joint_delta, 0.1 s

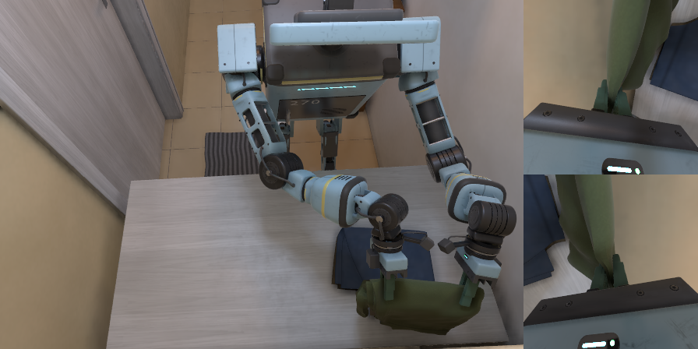R joints 91 -15 -47 59 8 -84 -43, 683 90 274, 72 4 -69, 69 2 72, 10. L joints 75 19 -14 86 30 -86 -88, 704 267 274, 70 -17 -69, -67 16 -72, 10. Torso joints 444. Base. Camera 805 -189 1153, -46 -1 -89, 4 100 -3

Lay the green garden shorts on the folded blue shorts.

R483507491514490507507496 L483503501510496517499495 B500500500
